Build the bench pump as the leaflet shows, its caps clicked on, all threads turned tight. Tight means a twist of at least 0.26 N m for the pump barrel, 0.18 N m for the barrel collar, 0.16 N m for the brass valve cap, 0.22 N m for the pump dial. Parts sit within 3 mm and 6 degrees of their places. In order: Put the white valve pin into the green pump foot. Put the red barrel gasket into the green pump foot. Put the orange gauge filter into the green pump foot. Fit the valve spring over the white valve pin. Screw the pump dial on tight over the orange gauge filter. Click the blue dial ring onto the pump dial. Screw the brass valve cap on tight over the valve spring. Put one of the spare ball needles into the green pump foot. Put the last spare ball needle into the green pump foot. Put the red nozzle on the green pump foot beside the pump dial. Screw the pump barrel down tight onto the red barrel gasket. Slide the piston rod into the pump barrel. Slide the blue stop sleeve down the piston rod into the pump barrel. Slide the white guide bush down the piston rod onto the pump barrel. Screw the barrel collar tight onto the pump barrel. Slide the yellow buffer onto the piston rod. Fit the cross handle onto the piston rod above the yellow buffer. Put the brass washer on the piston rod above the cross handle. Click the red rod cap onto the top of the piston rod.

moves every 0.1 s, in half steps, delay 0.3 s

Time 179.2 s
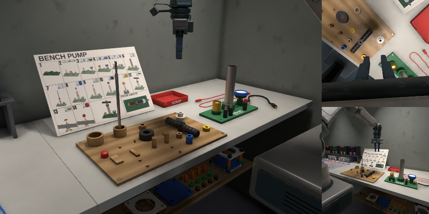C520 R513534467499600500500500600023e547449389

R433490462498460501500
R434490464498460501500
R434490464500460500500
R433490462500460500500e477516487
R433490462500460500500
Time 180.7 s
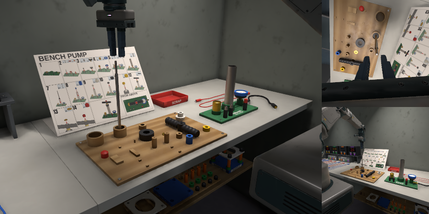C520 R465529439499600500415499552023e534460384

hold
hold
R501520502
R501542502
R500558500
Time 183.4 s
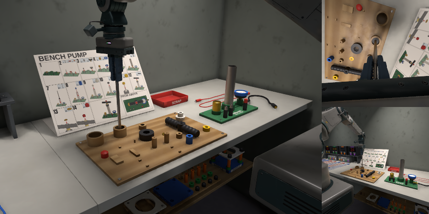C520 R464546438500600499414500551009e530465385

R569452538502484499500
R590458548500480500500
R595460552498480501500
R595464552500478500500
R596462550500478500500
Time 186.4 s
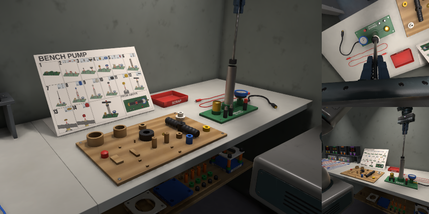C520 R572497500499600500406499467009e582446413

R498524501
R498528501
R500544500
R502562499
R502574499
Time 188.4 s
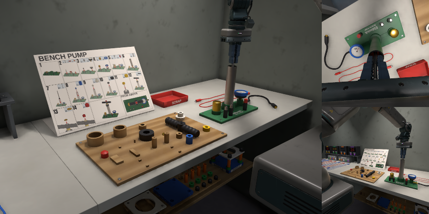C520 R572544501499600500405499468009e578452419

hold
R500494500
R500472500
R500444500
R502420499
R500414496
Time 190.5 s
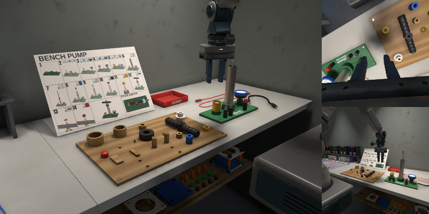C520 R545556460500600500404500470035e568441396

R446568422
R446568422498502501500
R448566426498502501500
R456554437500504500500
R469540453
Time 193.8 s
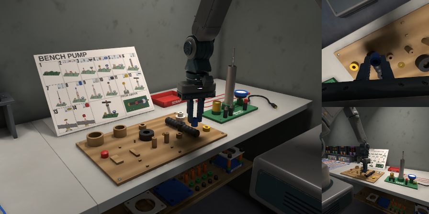C520 R528578434499600499405499469021e553447392

R553434576500488500500
R553434576500488500500
R552434579500488500500e530494514
R551434577500486500500
R553434576500486500500
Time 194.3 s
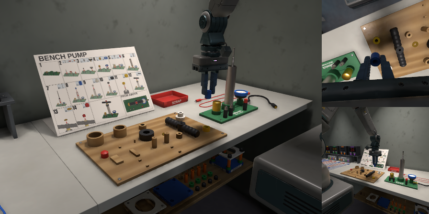C520 R539562452499600500408499460021e566441395

R553434576502488499500
R554434578502488499500
R551434577499488498500
R551434577500488500500
R551434577500488500500
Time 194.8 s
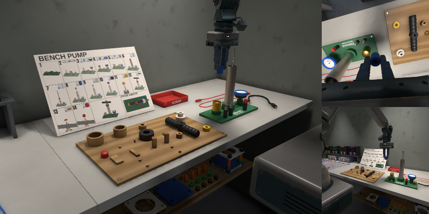C520 R554543474499600500414499449021e574440400

R553434576500488500500
R549438574500490500500
R539462558500492500500
R527486540502494499500
R513500520502496499500
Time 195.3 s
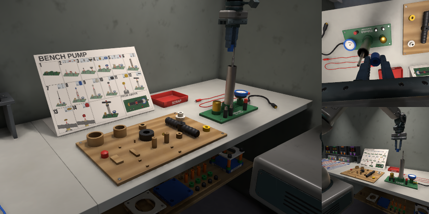C520 R567526494499600499420499439021e580444409

hold
hold
hold
hold
R500510500
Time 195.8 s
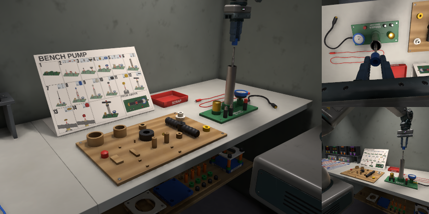C520 R572523501499600500423499436021e582448415

R499518498
R499524498
R499526498
R500536500
R501546502
R500552500
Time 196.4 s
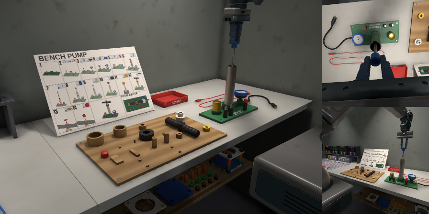C520 R572526501499600500423500437021e582448415

R500554500
R500554500
R502552499
R502542499
R500528500
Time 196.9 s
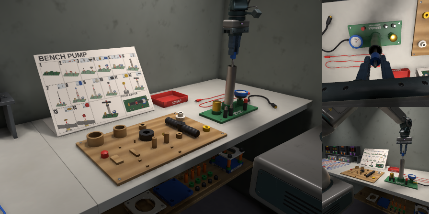C520 R572537501499600500423499437021e581450418

R500514500
hold
R500500500
hold
R500500500500500500512
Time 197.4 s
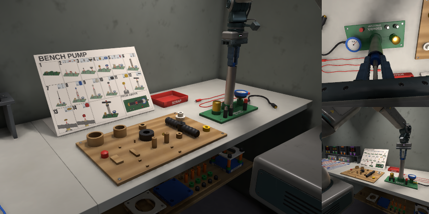C520 R572547501499600500423499437021e580453420

hold
hold
hold
hold
hold
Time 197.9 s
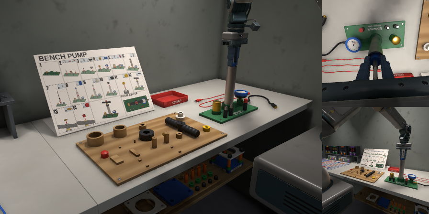C520 R572547501499600500423500437021e580453420

R500494500
R500472500
R500446500
R500424500
R497416499
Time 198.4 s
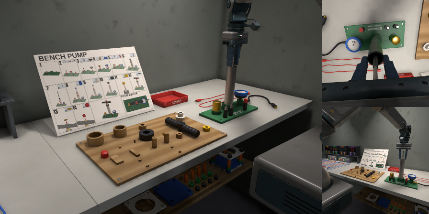C520 R572546501499600500423499437033e580453420

R482422491
R460438480
R431470466
R413502457500500500503e462490470
R410538457
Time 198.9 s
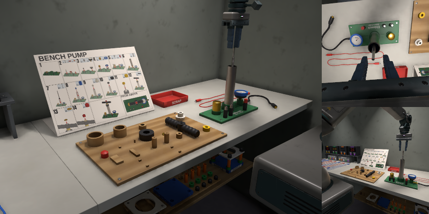C520 R570528500499600500423499437033e582448416

R419562461
R428580465
R433586467
R433586467
R433586467
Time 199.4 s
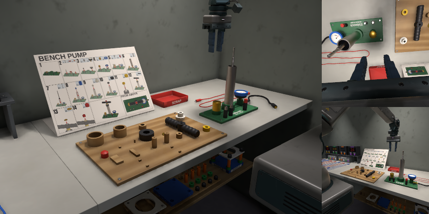C520 R549534490499600500423500437036e573446409

R433586467
R434586469498500501500
R434586469
R437588470
R445592472
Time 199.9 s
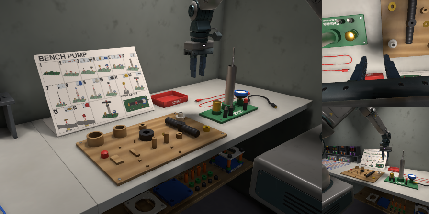C520 R532556481499600500423500437036e563452410

R458594479
R476584488
R488564495
R497534499
hold
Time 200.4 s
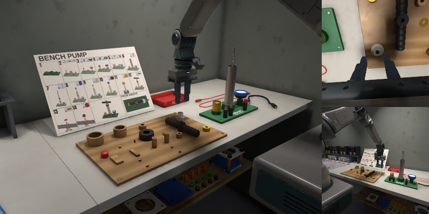C520 R519580474499600499422499437036e552463414

hold
hold
R501518502
R501534502
R502532499
R500516500
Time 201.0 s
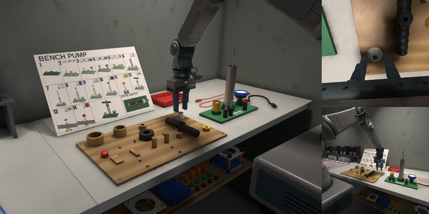C520 R518586474499600499422499437036e550468416

hold
hold
hold
R500500500502500499474
R500500500
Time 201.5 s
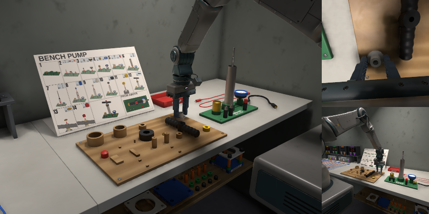C520 R518592474499600499422499437036e549471418

hold
hold
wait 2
R502474499
R505448502500498500500
R513422507e518456477
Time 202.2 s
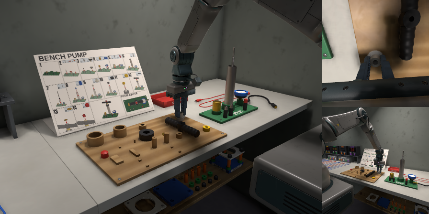C520 R518592474499600500422500437021e549471418

R523412510498496501500e525452478
R539408518498492501500e536450483
R556412525500490500500e547454491
R566418531499488498500
R567422533499488498500
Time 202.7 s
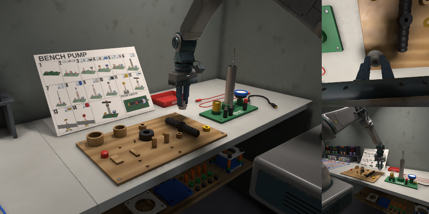C520 R520578475499600500424499436021e552463414

R568422535500488500500
R569424534500488500500
R572422535500488500500
R570424536500486500500
R569422534500486500500
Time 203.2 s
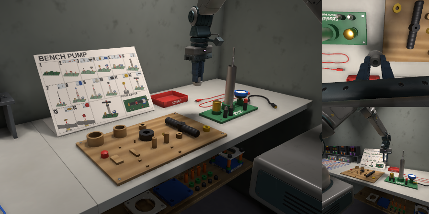C520 R536556483499600500431499428021e565453412

R569424534500488500500
R569422534500488500500
R569424534499488498500
R568424535499486498500
R564434532500488500500
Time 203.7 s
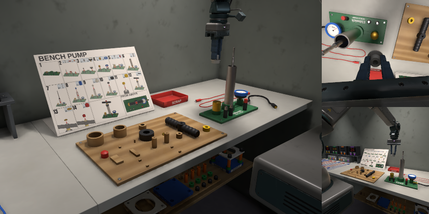C520 R554536492499600500439499420021e576447412

R549470524500492500500
R531508516500494500500
R513520507
hold
hold
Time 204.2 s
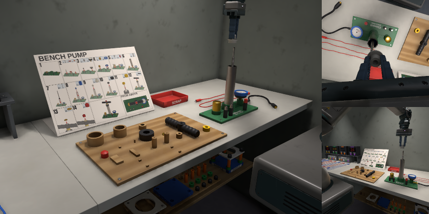C520 R570520500499600500448499415021e584447415

hold
hold
hold
hold
R499502498
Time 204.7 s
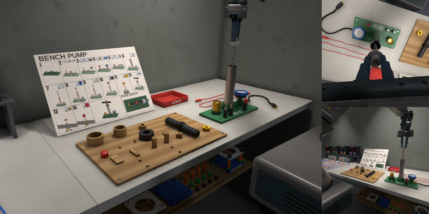C520 R572523501499600500449499414021e585447416

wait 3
R498508501
R498516501
R498526501
R500532500
R502542499
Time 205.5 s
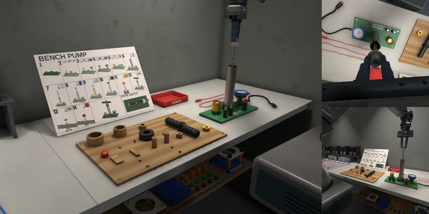C520 R571524501499600500449499414021e585447416

R500550500
R500556500
R500554500
R500544500
R500532500
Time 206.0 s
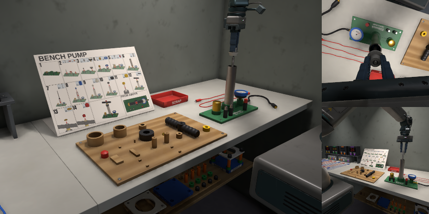C520 R571534501499600499449499414021e584449417

hold
R502506499
hold
hold
R500502500500514500500
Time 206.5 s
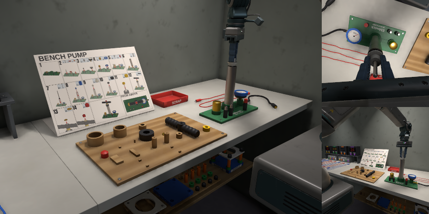C520 R571543501499600500449499414021e583452420

R500506500500530500500
R500506500500538500500
R498504501500540500500
R500502500500540500500
R500500500500538500500
R500500500500524500500
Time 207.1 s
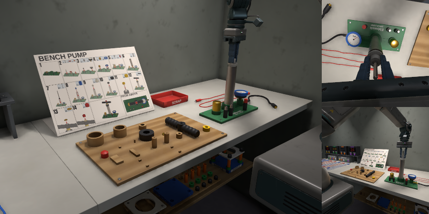C520 R572544501499600500435499424021e582452420

R500500500500510500500
hold
hold
R500506500
R500512500
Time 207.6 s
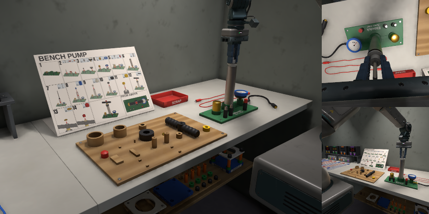C520 R571544501499600500418499442021e580452420

R500512500
hold
hold
R500500500500500500512
hold
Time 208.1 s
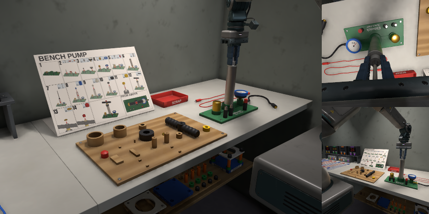C520 R571546501499600500418499442021e580453420

hold
hold
R500494500
R500474500e494492492
R500448500
R500424500
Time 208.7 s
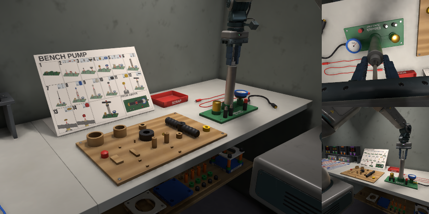C520 R571546501499600500418499442033e580453420

R498416496
R483424484500494500500
R461442468500486500500
R436474450500476500500
R421502439500470500530
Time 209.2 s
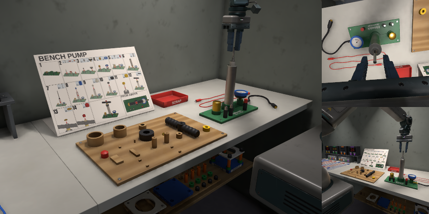C520 R571530501499600500418499442033e581449417

R418530437500466500500
R420546440500466500500
R422558441500466500500
R425562442500466500500
R428564443500468500500
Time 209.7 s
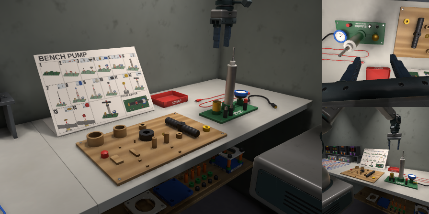C520 R556527489499600500432499427063e578443407

R429566445500468500500
R427566446500468500500
R426564444500468500500
R428564443500468500500
R428564443500466500500
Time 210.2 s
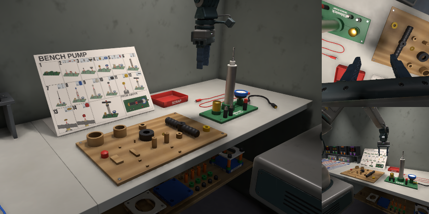C520 R535545472499600500459500409063e571443403

R428564443500466500500
R428564443500468500500
R429564445500468500500
R426562444498468501500e449534497
R426564444498468501500
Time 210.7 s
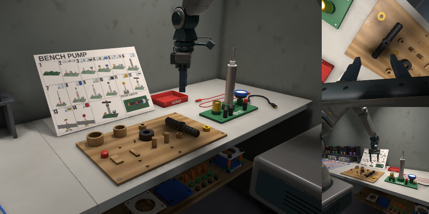C520 R517562457500600500487500401063e562447403

R426564444500468500500
R429564445500468500500
R432560447501468502500
R443550455501474502500
R457538466500480500500
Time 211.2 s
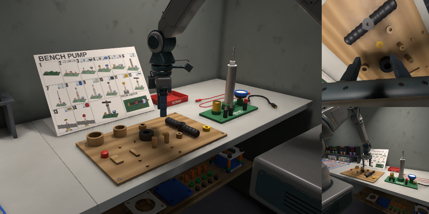C520 R498578442500600499516499401063e549457403

R477520482500490500500
hold
R500498500
hold
R500502500
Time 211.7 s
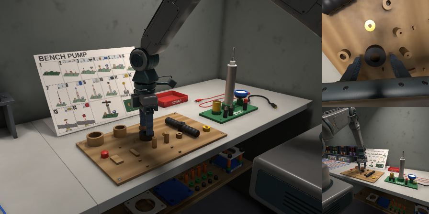C520 R487588433500600500533500406063e539465402

R500518500
R501532502
R501530502
R498516501
hold
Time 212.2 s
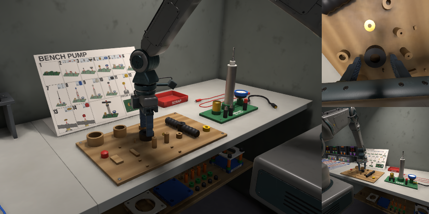C520 R487590433500600499532500405063e539466402

R500502500
hold
R502498499501500502475
R500498500
hold
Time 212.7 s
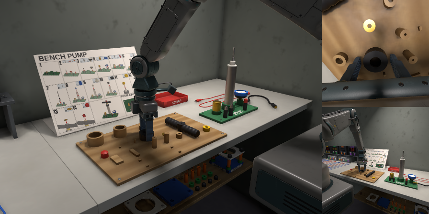C520 R487594434500600500532500405063e537469403

hold
hold
hold
R503474501
R507448505500498500500
R530432523500490500500
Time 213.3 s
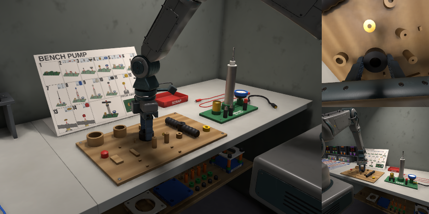C520 R487593434499600500532500405049e537468403

R554434540499482498500
R571438554499476498500
R574440556500474500500
R575442558500474500500
R575442558500474500500
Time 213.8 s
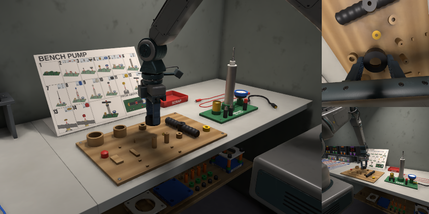C520 R494580439499600500540500409049e545460403

R575442558499474498500
R576440555499474498500
R577442557500474500500
R574442556500474500500e555476501
R575442558500474500500
